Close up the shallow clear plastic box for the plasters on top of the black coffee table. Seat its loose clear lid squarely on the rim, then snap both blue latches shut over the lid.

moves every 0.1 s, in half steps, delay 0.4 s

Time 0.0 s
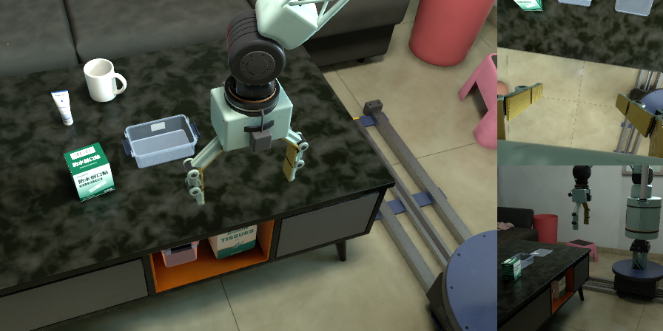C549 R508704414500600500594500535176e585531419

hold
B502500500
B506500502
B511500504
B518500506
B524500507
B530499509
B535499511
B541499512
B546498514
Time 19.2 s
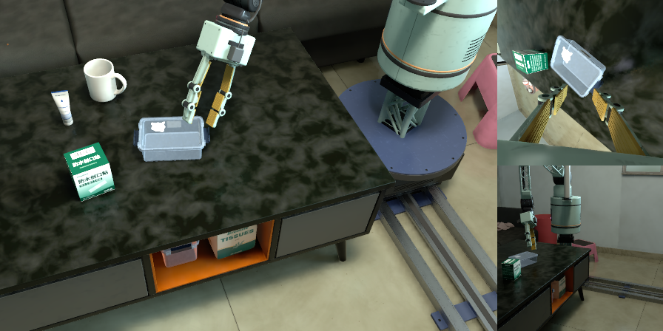C549 R482748509467579448577554533063e511564554

R511506500491512499500
R504502499496506500500
R502500499498502501500
hold
hold
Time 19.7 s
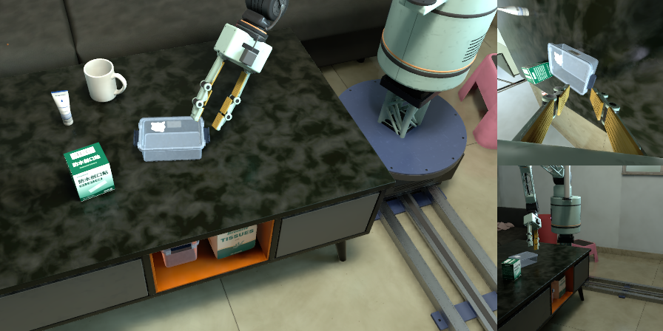C549 R486750510456572446582557509057e508572550

R500502500
R499516498
R495530498
R490542497500502500500
R486542497
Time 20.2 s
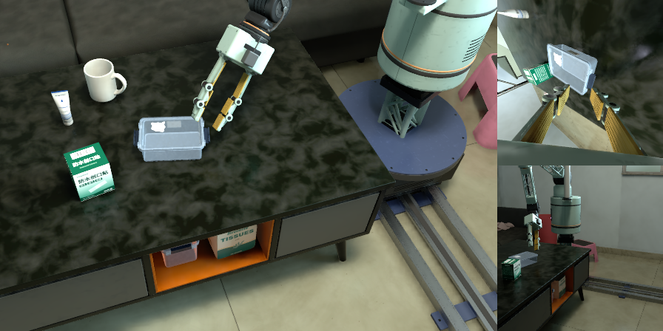C549 R486750510456571445582557508057e508573550

R486530497
R485512500
R489492500
R496484500499500498500
R497480499500500494500
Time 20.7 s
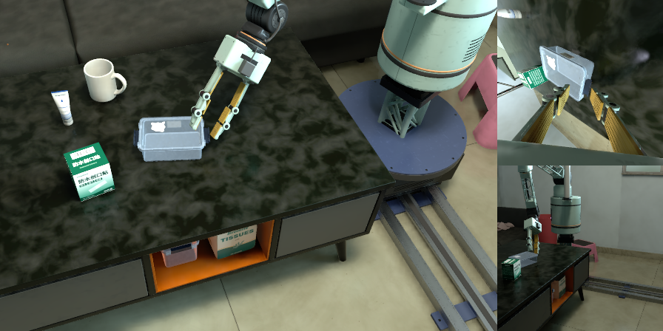C549 R483759509455571446582557508057e505582549

R495484498501500487493
R495490498505500479500
R496496500507500474485
R496498500507500469500
R496500500508500465490
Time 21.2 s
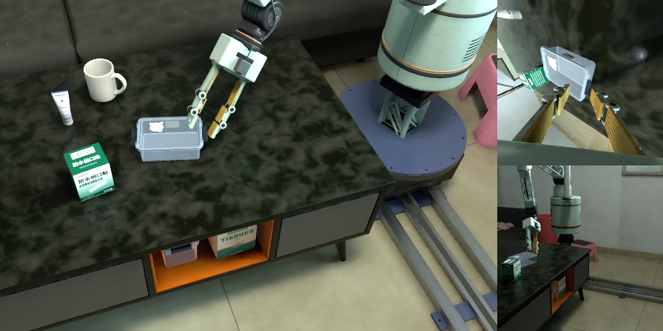C549 R481756509458573446584554507057e506577551

R496500500506500467500
R496500501507500469492
R496502501507500474500
R496504501506502476500
R498508501505502481500
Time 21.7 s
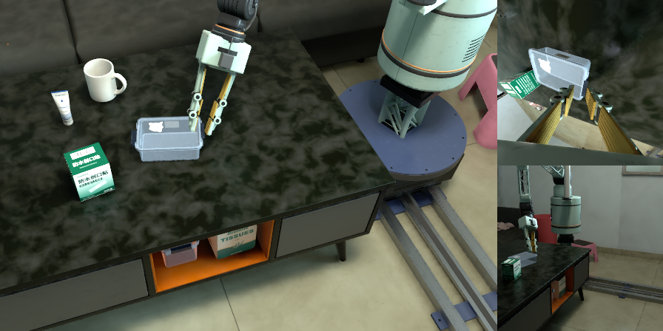C549 R480755508479584450595530509035e509567554

R498508501504500488500
hold
hold
R502506499500500500491
hold
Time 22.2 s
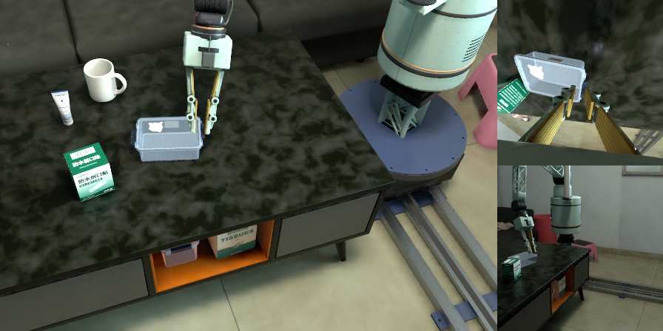C549 R480756509494588454599512509026e509566556

R504506499
R504506499
R503504497499500498494
hold
hold
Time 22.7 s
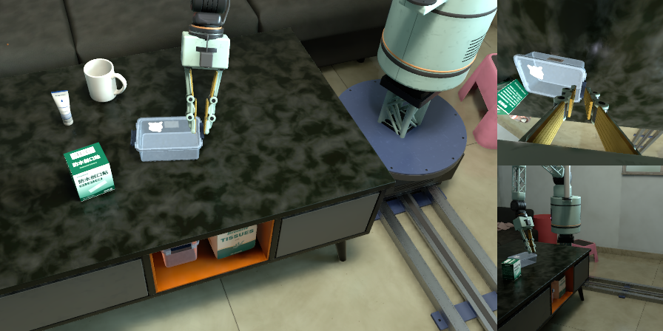C549 R479756509495589454599511510017e509566556

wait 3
R501502497
R501500497499502498508
hold
R502500499500500500500
hold
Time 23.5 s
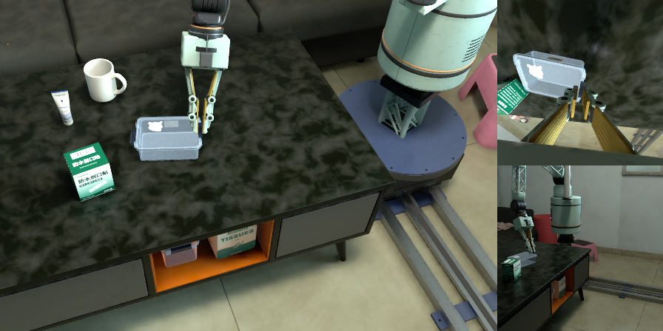C549 R479756509495589454599511510013e509566556

R502498499
R501484497
R497470499499500498509
R484468498500500494500
R471478498499500487500
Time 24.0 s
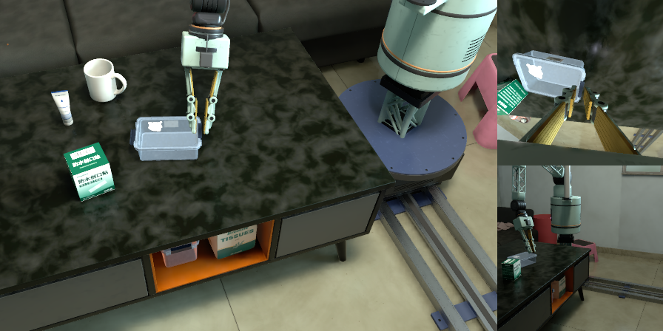C549 R479756509495589454599510509021e509566556

R462484496500500483513
R457486495501500480500
R453488495500500478500
R449492496500502478515
R438494496499502475500
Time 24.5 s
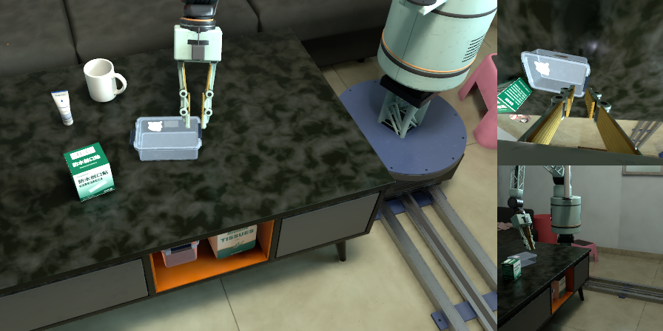C549 R475750508501589454600503509039e510563558

R427494495499502470500
R422500494499502466500
R424502493500502468500
R429508494499502470500
R437508493496504474500
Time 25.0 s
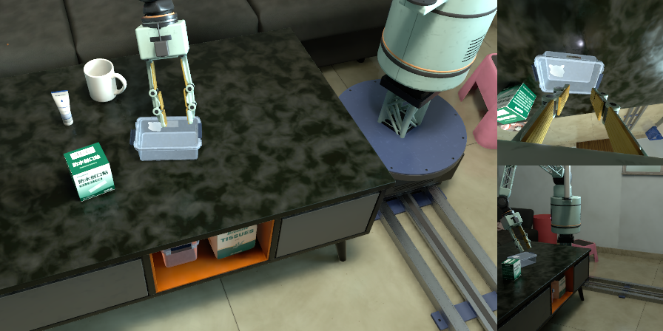C549 R460747507521587455598481509058e503574562

R442512491495504476500
R447512491496504480500
R453512491495502483500
R460508492496502484500
R467508494495504487500
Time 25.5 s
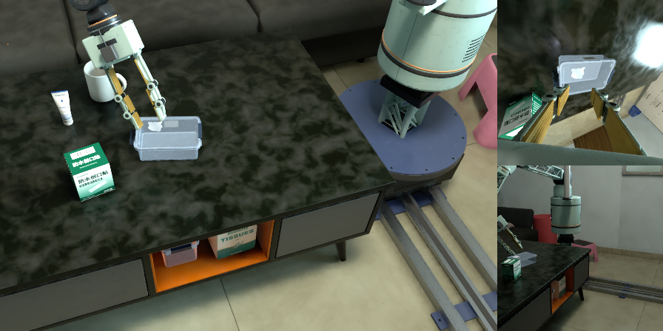C549 R442748506544579456589455507058e493606564

R479506495496504489500
R490504496
hold
hold
hold
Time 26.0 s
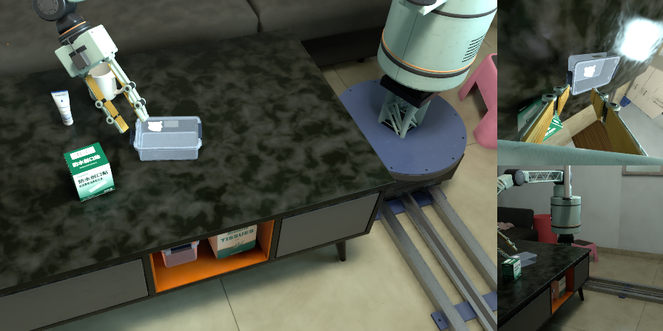C549 R432749505553572456582443506058e490636566

hold
hold
R500502500
R500516500
R501532502
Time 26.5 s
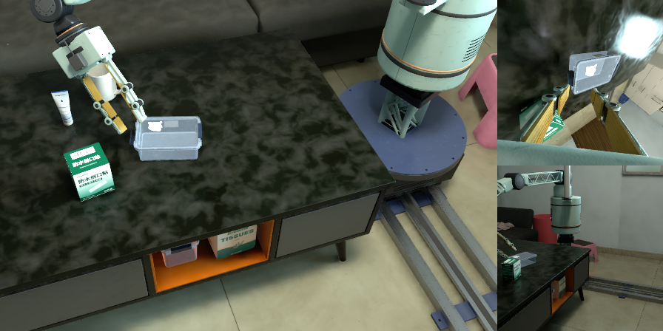C549 R432750505554571455581442506058e490639566

R505544502500502500500
R510542503
R513528501498502501500
R513512501
R507490502
R503484501
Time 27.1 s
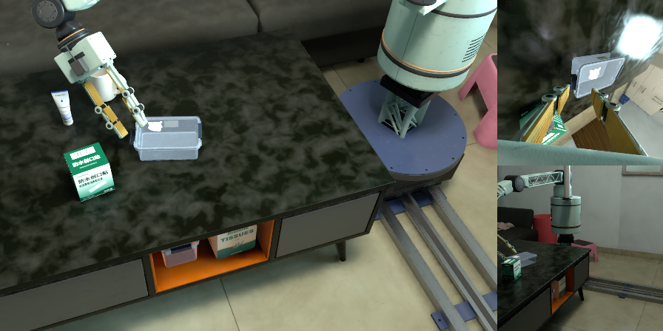C549 R433756505554571454581442506058e490644567

R502480499500500506500
R504482500501500513493
R506488500502500521500
R504496500503498529485
R504498500502498533500
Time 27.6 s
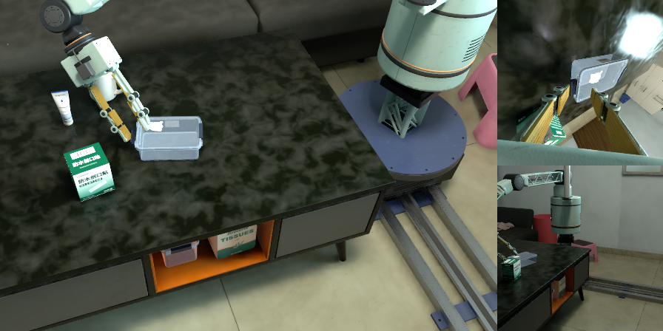C549 R435757506553571453582443506058e490636567

R503500501503498535493
R503500501506498536500
R503500501505498535492
R503500501505498530500
R503504501505500524500
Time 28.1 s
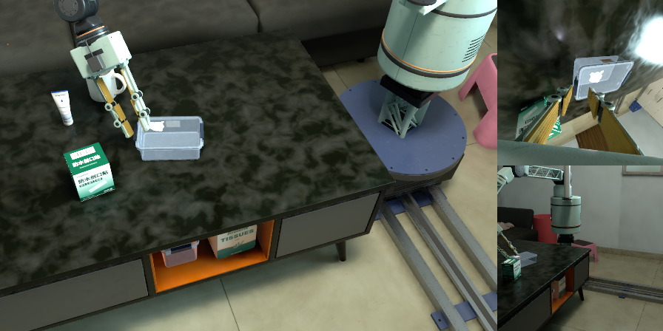C549 R436756505537580452592462506039e493608565

R502504499504500516500
R503506501504500509500
hold
hold
hold
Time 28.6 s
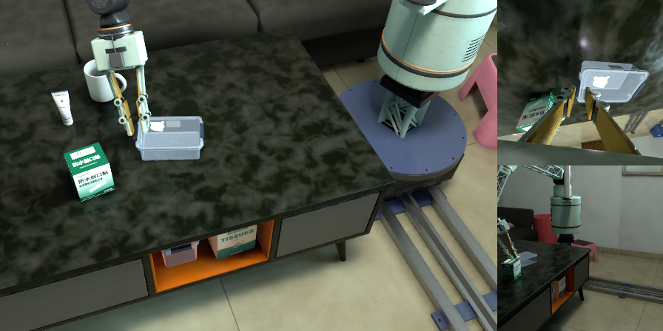C549 R437756505516587454599485507026e497592563

R500506500500498500490
hold
R498506501500500500500
hold
hold
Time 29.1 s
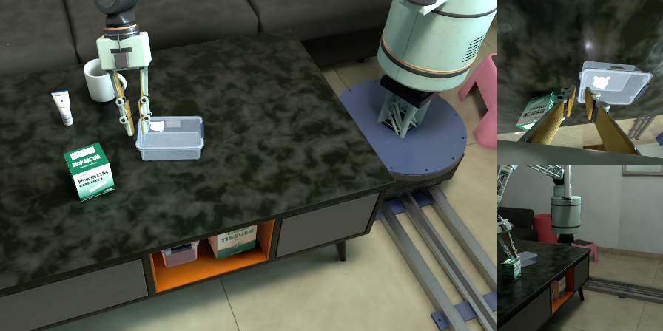C549 R437756505512589455599489506026e498589562

hold
R500506500500500500495
hold
hold
R499506498
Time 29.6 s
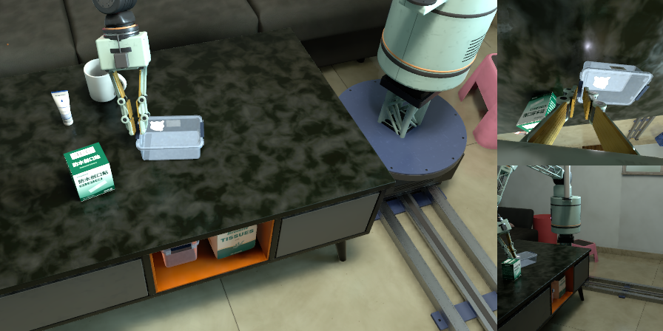C549 R437756506512589456599490507016e498589562

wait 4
R500504500
R502500499500500500508
hold
hold
hold
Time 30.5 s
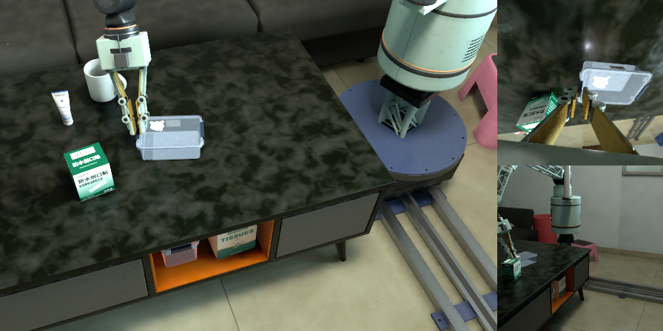C549 R437756506512589456599489507013e498589562

R498498501
R498484501
R498464501500500500530
R497438508
R497420514500500500540
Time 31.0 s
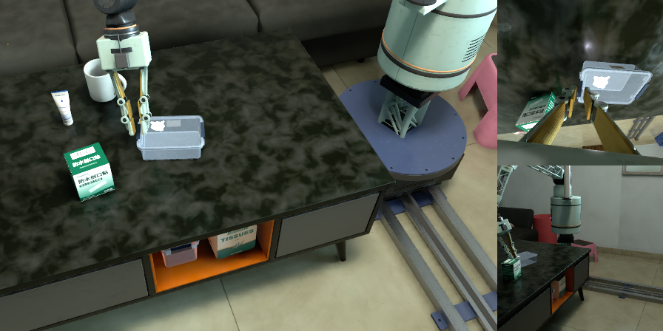C549 R437756505513589456599489507021e498589562

R496412517499500498535
R496420517499500498532
R496442512
R497460508
R497484503
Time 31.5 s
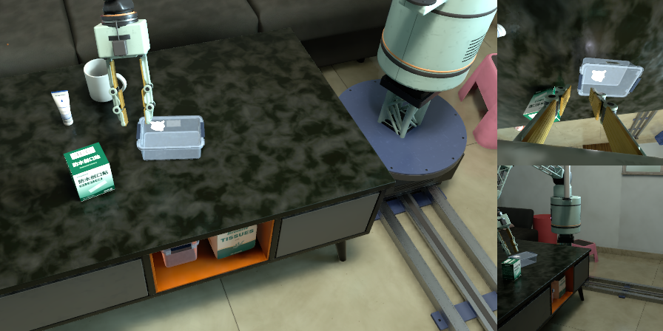C549 R437742508511589455599490506066e502576565

hold
R500500500
hold
hold
hold
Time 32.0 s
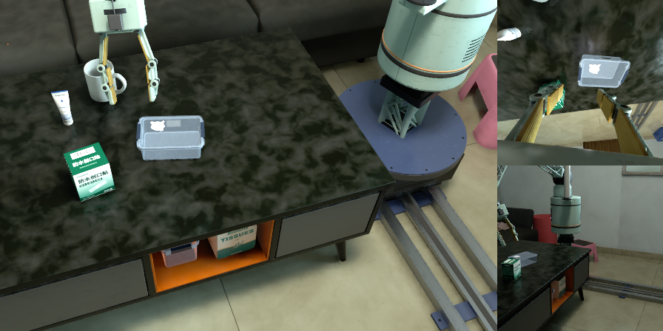C549 R436731510512589455599490506090e504570566

hold
hold
hold
hold
hold
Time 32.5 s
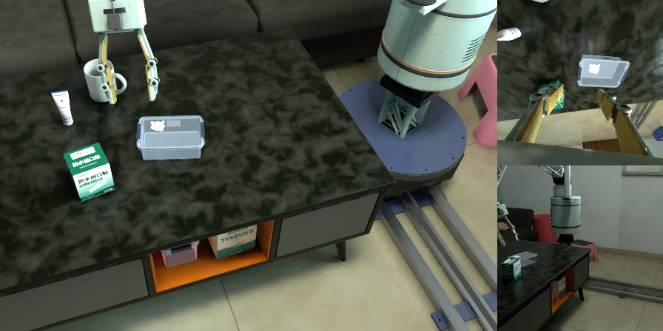C549 R436731510512589455599489506090e504570567

hold
hold
hold
hold
hold
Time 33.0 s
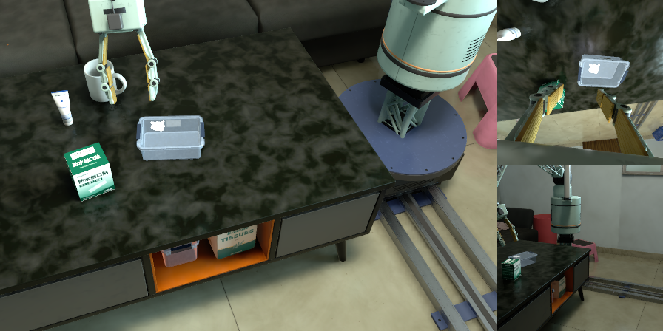C549 R436731510512589455599489506090e504570567

done
